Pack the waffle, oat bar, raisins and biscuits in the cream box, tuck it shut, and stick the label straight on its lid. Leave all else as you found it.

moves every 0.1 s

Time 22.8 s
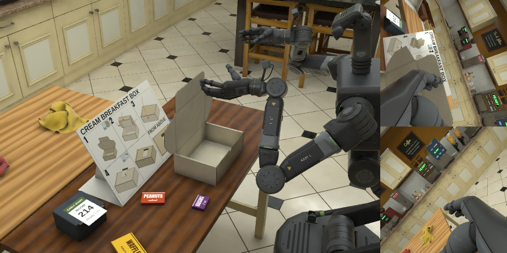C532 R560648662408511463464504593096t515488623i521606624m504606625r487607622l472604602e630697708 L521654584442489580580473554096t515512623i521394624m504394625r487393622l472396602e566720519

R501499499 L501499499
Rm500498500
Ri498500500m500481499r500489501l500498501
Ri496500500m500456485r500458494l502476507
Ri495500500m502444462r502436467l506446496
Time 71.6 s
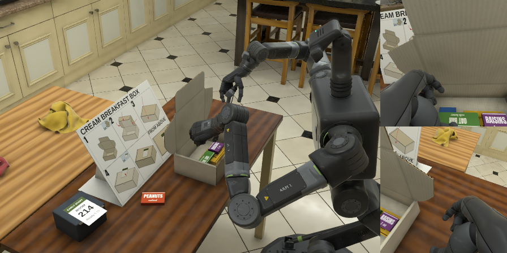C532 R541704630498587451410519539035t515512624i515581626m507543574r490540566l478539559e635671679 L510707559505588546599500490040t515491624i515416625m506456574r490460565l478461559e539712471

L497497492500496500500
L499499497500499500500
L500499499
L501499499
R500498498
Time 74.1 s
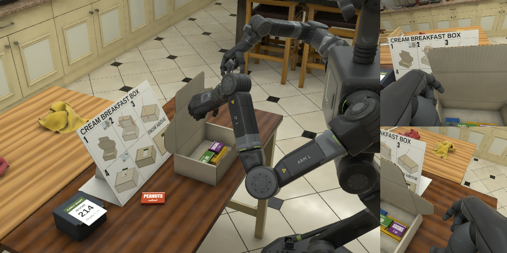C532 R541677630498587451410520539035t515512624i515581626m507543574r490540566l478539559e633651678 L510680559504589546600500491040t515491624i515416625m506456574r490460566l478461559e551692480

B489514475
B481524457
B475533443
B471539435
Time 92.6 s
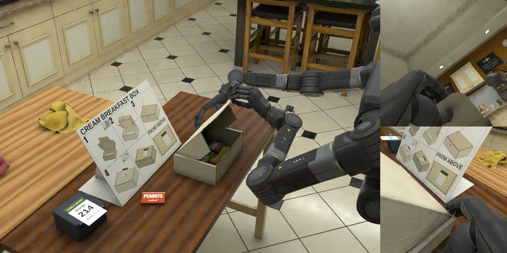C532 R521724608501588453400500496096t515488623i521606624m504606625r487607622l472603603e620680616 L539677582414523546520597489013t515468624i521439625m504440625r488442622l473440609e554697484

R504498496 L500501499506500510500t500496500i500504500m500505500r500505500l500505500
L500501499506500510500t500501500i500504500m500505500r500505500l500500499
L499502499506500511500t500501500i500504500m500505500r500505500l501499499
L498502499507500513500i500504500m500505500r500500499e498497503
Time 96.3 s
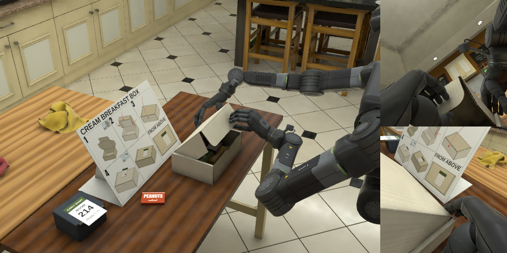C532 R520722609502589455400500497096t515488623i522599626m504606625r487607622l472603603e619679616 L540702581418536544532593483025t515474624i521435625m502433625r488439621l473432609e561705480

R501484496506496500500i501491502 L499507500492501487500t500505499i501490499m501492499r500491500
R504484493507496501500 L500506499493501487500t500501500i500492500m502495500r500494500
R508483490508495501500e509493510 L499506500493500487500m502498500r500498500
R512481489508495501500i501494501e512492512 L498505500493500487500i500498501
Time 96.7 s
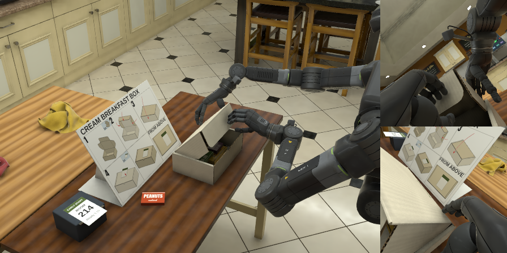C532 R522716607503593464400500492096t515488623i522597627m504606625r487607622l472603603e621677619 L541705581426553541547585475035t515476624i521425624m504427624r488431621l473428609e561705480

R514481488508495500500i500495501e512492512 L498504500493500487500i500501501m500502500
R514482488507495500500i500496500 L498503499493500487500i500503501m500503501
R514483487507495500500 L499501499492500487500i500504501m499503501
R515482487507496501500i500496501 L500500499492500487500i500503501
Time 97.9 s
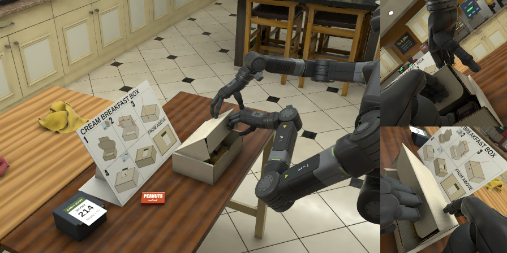C532 R536703598502599487402500480096t515488623i520600626m504606625r487607622l472603603e632672628 L543710580450582527572557461029t515476624i521431625m504433625r488430621l473428609e562704483

R506508495i502496501 L503510497m501496501
R505508495 L503510497m500495501
R505509495 L504510497m500494501
R505509495 L504510498m500493501
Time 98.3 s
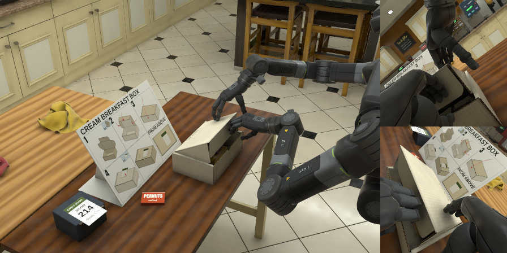C532 R538706597502599487402499481096t515488623i520600626m504606625r487607622l472603603e634673628 L545714579450583527573556461029t515476624i521431625m504433624r488430621l473428609e563706482

R505509495 L503507498m500493502
R505509496i503495501 L503503497m500493502
R504510496i503494502 L504501497m500492502
R504510495i503493502 L504500497
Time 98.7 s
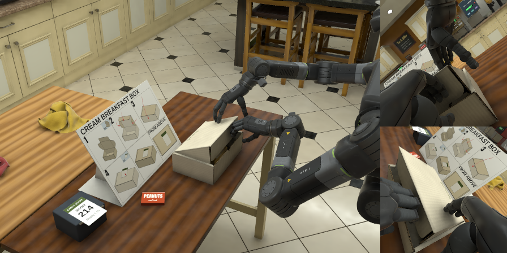C532 R539708596501599487402498481096t515488623i520601625m504606625r487607622l472603603e636674628 L546716578450583526573556461029t515476624i521431625m504433625r488430621l473428609e564707481

R503509495i503492502 L502500498m500492502
Ri503492502
Lm500491502
Ri503492502
R502505497
Ri503491502 Lm500491502
Lm500490502
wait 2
R503506496 L500496499m500490502
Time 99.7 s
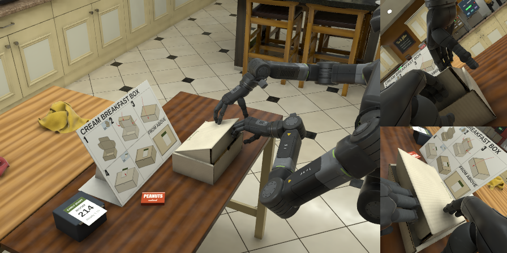C532 R539709596501599487402498481096t515488623i520601626m504606625r487607622l472603603e636675628 L547717577451583526573556460029t515476624i521431625m504432625r488430621l473428609e565707480

R504508496 L502495498m500489502
R505512495i503491502 L506493496e498498500
R506515494500500498500 L510491493e498499500
R506517494 L512489491m499490501
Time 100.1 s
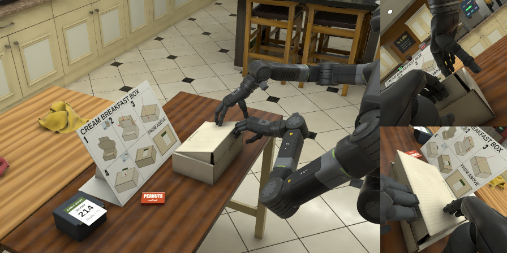C532 R541712595501599486402498481096t515488623i521600626m504606625r487607622l472603603e638676628 L549715576450583527573556461032t515476624i521431625m504427626r488430621l473428609e564707480

R505516495i503491502 L514490490m499495500
R504513497 L514489486m500504499
R504513498500500499500i500497501 L510489481501500502500m500508498
R503512498i500499500 L499491475503500504500m500508499
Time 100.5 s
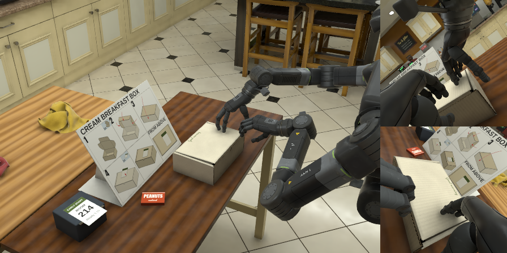C532 R542717594501599486402499481096t515488623i524592628m503608625r487607622l472603603e639679628 L554711571450582527572557461032t515476624i521431625m504426626r488430621l473428609e565708478

R502510498500501498500i498508498m501498501 L490494473503501506500e489498471
R501509498i498512497m501497501 L483495472503501506500e486495467
R502509498i498512497m501496502 L481495472504501506500e487494466
R502503498i499507498e498497501 L481496472504500506500e489494464
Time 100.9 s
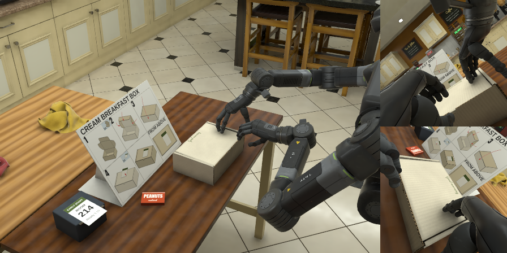C532 R542718594500599486402497483096t515488623i522603625m504609624r487607622l472603603e640679628 L549709561444576531567564463030t515476624i521431625m504431625r488430621l473428609e560707466

R501494500501498497500i499503499m501495502 L482496473504500506500e491493465
R497484504502493497500m501493502 L481495473503500506500e492491465
R492476510503487497500 L481495472503501506500e493490463
R490476514504482498500m500501500 L482495472504501507500e493488463
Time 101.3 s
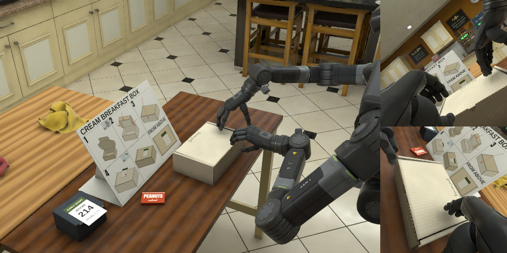C532 R542713596504599489403501474096t515488623i521606624m504604626r487607622l472603603e637675629 L541707550438570535561571465030t515476624i521431625m504431625r488430621l473428609e557704452

R490482515504480498500 L483495472504501506500
R490486517504479499500 L482495472504500506500
R490487517504479499500 L482495473504500506500
R490488517505479499500 L484496475503500506500
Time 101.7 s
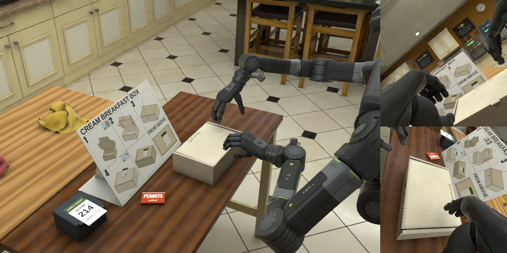C532 R538708603508600496414504449096t515488623i521606624m504606626r487607622l472603603e629670627 L534705540433563539555578469030t515476624i521431625m504431625r488430621l473428609e556699438

R490488516505480499500 L486496478503501506500e499485473
R492490513504483500500 L490497484e498488481
R495492509503488500500 L494498489501500503500e499492488
R498496505502493500500 L498498495501500501500
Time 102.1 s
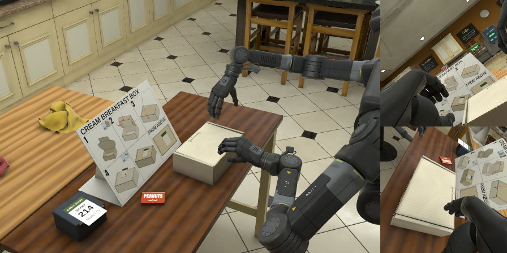C532 R534704608509600503428508431096t515488623i521606624m504606626r487607622l472603603e621666624 L529704533429558541550582471030t515476624i521431625m504431625r488430621l473428609e556694429

hold
hold
hold
hold
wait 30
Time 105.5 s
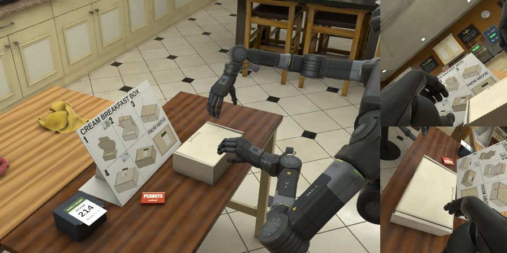C532 R534704609508600504430509429096t515488623i521606624m504606626r487607622l472603603e620665623 L529704533429557541550582471030t515476624i521431625m504431625r488430621l473428609e556694429

B503505498
B509516493
B517530486
B522538482
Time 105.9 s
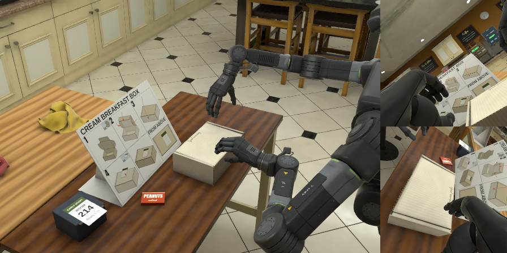C532 R532704608508600503428508431096t515488623i521606624m504606626r487607622l472603603e617665620 L525704532430557543548582470030t515476624i521431625m504431625r488430621l473428609e549694427

B522537483
B516527488
B508512495
hold
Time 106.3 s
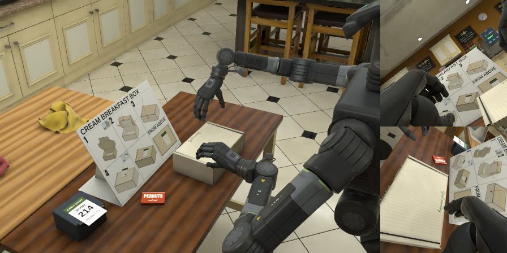C532 R520704604509599504426510433096t515488623i521606624m504606626r487607622l472603603e610665614 L511705528432558545548582469030t515476624i521431625m504431625r488430621l473428609e534694423

hold
hold
hold
hold
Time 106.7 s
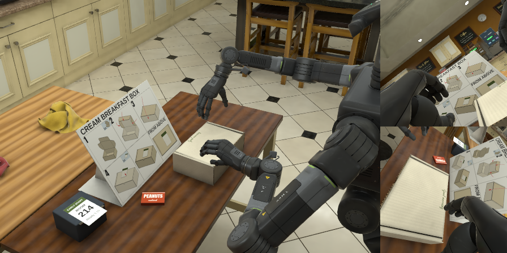C532 R523704605508600503426508433096t515488623i521606624m504606626r487607622l472603603e610665615 L514704530432557545548582468030t515476624i521431625m504431625r488430621l473428609e535694424

hold
hold
hold
hold
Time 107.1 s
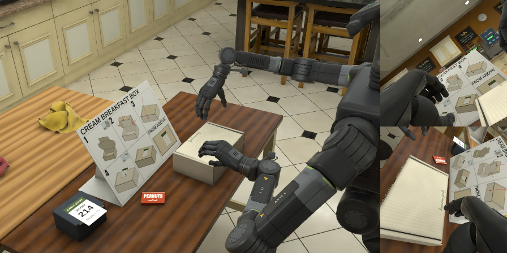C532 R522704605509600504426509433096t515488623i521606624m504606626r487607622l472603603e610665615 L514704529432557545548582469030t515476624i521431625m504431625r488430621l473428609e535694424

hold
hold
hold
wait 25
Le506506498
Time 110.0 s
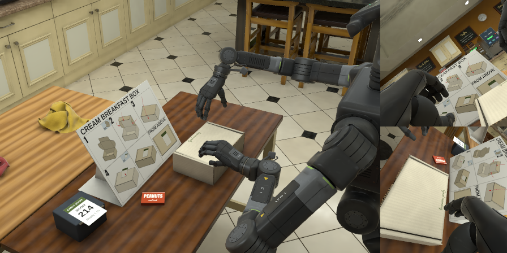C532 R522704605509600503426509433096t515488623i521606624m504606626r487607622l472603603e610665614 L514704529432557545548582469030t515476624i521431625m504431625r488430621l473428609e535694424

Le516515495
Le525523493
Le530525494
Le532525495
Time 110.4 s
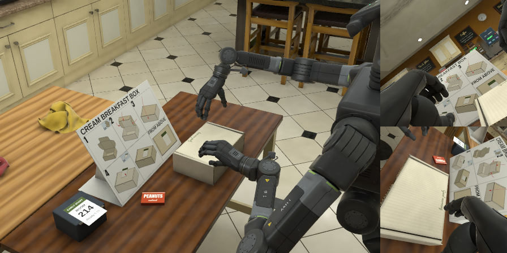C532 R522704605509600503426509433096t515488623i521606624m504606626r487607622l472603603e610665615 L514704529432558545548582468030t515476624i521431625m504431625r488430621l473428609e543701422

Le534525498
L501499500e535525500
Le537524502
Le540523504
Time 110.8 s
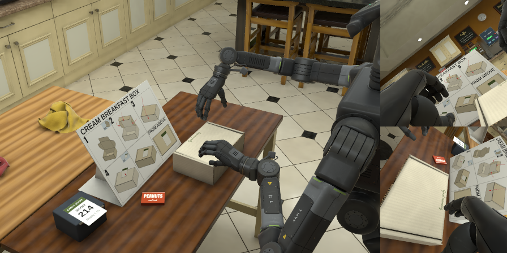C532 R522704605509600503426509433096t515488623i521606624m504606626r487607622l472603603e609665614 L514704529432558545548582468030t515476624i521431625m504431625r488430621l473428609e556711421

Le542522506
Le543521509
Le543520512
Le543517514
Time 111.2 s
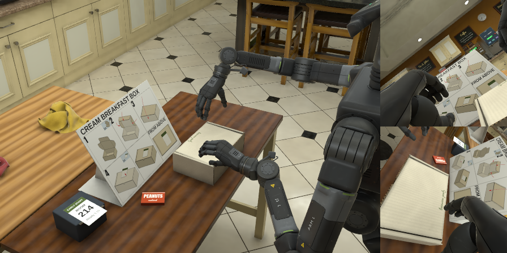C532 R522704605509600503426509433096t515488623i521606624m504606626r487607622l472603603e609665614 L514704529432558545548582468030t515476624i521431625m504431625r488430621l473428609e572719425

L498499497500498499500e532512513
L493500492499496497500e515506509
L485501486498492493500e499502505
L476503479497489490500e490500505
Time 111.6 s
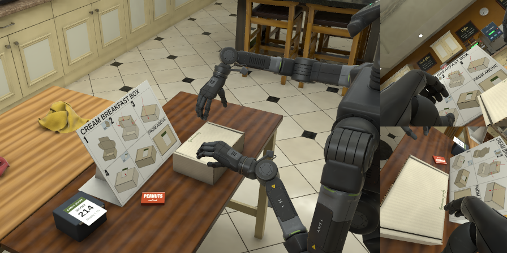C532 R523704605509600503426509433096t515488623i521606624m504606626r487607622l472603603e609665614 L511705527432561541553579470030t515476624i521431625m504431625r488430621l473428609e580722429

L468505474497486488500e485498505
L462508469496486487500
L458509467497487489500
L456510466497490491500
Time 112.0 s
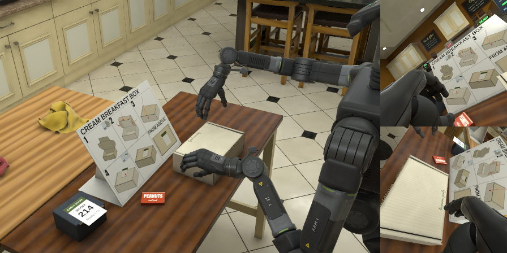C532 R522704605509600503426509433096t515488623i521606624m504606626r487607622l472603603e610665614 L497708515437573526570568478030t515476624i521431625m504431625r488430621l473428609e573721429

L455510465498493495500
L455509465499496498500e481486478
L455510465501499501500e484484472
L455510465502503504500
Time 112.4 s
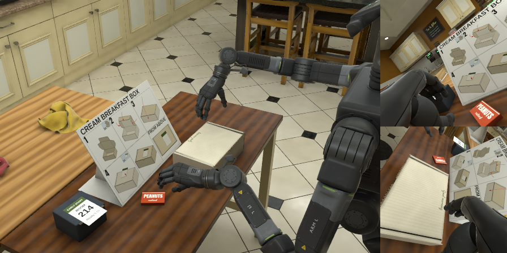C532 R522704605509600503426509433096t515488623i521606624m504606626r487607622l472603603e610665614 L479713501439576521574564481030t515476624i521431625m504431625r488430621l473428609e566716422

L455510465503506507500
L457510466503509510500
L458510467504511512500
L461509470504513513500
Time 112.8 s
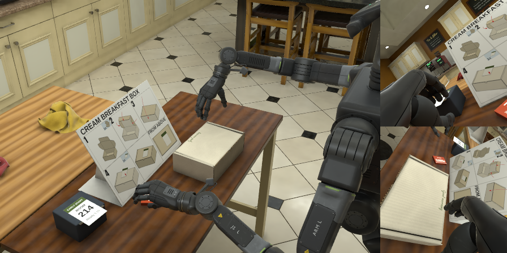C532 R522704605509600504426509433096t515488623i521606624m504606626r487607622l472603603e610665615 L461717488434568531564573477030t515476624i521431625m504431625r488430621l473428609e564710412

L465508473505514514500
L469507476505514514500
L469508476504512512500
L463506475503508509500
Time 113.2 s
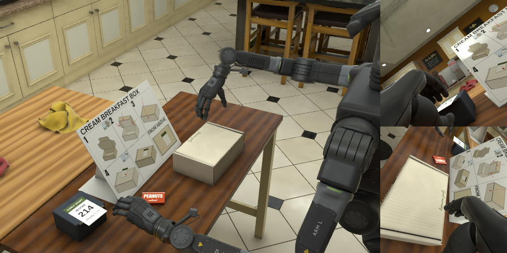C532 R522704605509600504426509433096t515488623i521606624m504606626r487607622l472603603e609665615 L448720479430554547546584471030t515476624i521431625m504431625r488430621l473428609e562711416

L463505478502504505500
L469504484
L480502491
hold
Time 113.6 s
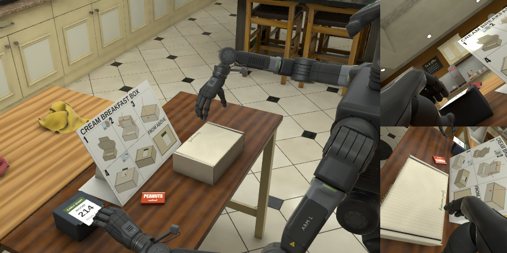C532 R522704605509600504426509433096t515488623i521606624m504606626r487607622l472603603e610665615 L435722472430550551541587471030t515476624i521431625m504431625r488430621l473428609e551708421

hold
hold
hold
hold
hold
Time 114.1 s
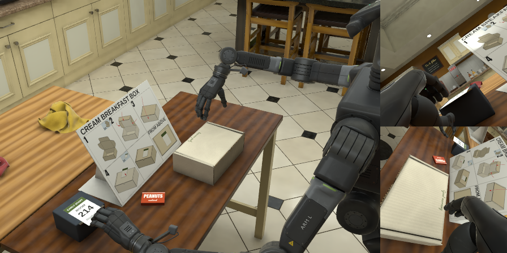C532 R522704605509600504426509433096t515488623i521606624m504606626r487607622l472603603e610665615 L434722472429550550541587471030t515476624i521431625m504431625r488430621l473428609e551708421

L501498501
hold
L501498501
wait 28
L499499503t500497500i500503500m500505500r500504500l500504500
L496499506500501500500t500496500i500504500l500505500
L492499509m500505500r500505500
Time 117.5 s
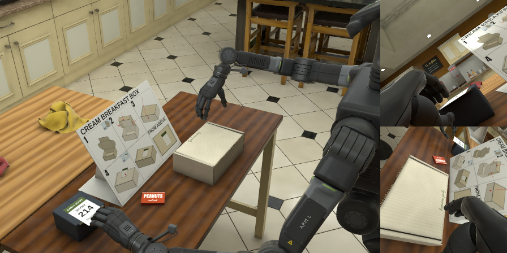C532 R522704605509600504426509433096t515488623i521606624m504606626r487607622l472603603e610665615 L434722473430550551541587471025t515474624i521433625m504434625r488433621l473431609e550707423

L489499511t500497500i500504500m500505500r500505500l500505500
L488499512t500497500i500504500m500505500r500504500l500504500
L488498511t500497500i500504500m500505500r500505500l500504500
L491498508t500496500i500504500m500506500r500505500l500504500
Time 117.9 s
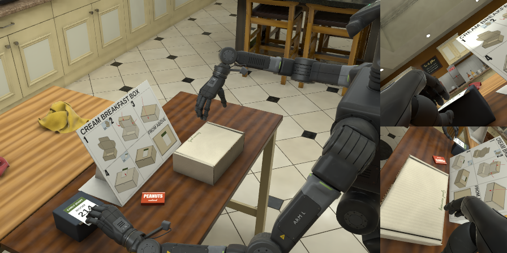C532 R522704605509600504426509433096t515488623i521606624m504606626r487607622l472603603e610665615 L429723477430550551541587471016t515470624i521438625m504440625r488439621l473436609e545706428

L494498505t500496500i500504500m500506500r500505500l500504500
Lt500496500i500504500m500506499r500505500l500504500
L500497501t500496500i500504500m500506499r500505500l500504500
L501498500t500496500i500504500m500504500r500505500l500504500
